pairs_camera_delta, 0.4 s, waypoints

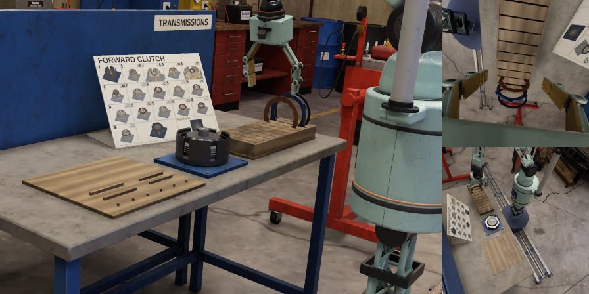R 173 -199 2096, 6 90 44, -81 -21 55, 155. Camera 535, 8 -96 -27

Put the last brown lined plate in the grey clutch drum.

position x=+48 y=-14 z=+70 rotation rx=-10.0 ry=-2.8 rz=+7.4
